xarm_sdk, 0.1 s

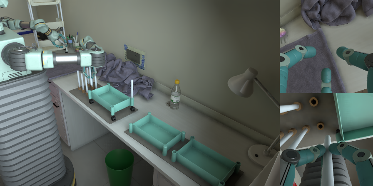R 485 -103 973, 1 1 -100, -69 -72 -1, 8, tips 0 -10 146, 12 6 147, -11 6 146. L 530 335 1075, 67 0 -74, 0 -100 0, 39, tips 0 28 147, 24 -14 147, -24 -14 147. Base. Camera -263 -1387 1699, 59 62 -51, 73 -68 2
right.set_servo_cartesian([485.4, -102.7, 972.7, -179.5, 0.0, -43.9])
right.set_gripper_position(48)
right.move_thumb(0.0, -10.1, 145.6)
right.move_index(11.8, 6.2, 146.5)
right.move_middle(-11.2, 6.0, 146.3)
left.set_servo_cartesian([530.3, 335.1, 1075.0, 179.9, -42.1, 0.2])
left.set_gripper_position(236)
left.move_thumb(0.0, 27.5, 146.8)
left.move_index(24.1, -13.8, 146.8)
left.move_middle(-24.1, -14.1, 146.8)
base.move(0.0, 0.0, 0.0)

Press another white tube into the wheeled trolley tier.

right.set_servo_cartesian([475.4, -171.7, 989.9, -180.1, 0.2, -44.5])
right.set_gripper_position(0)
right.move_thumb(0.0, -0.9, 140.5)
right.move_index(-2.5, -0.9, 138.4)
right.move_middle(2.9, -0.4, 138.0)
left.set_servo_cartesian([530.4, 334.1, 1074.9, 180.0, -42.1, 0.1])
left.set_gripper_position(240)
left.move_thumb(0.0, 27.8, 146.9)
left.move_index(24.4, -14.1, 147.1)
left.move_middle(-24.4, -14.4, 147.1)
base.move(0.0, 0.1, 0.0)
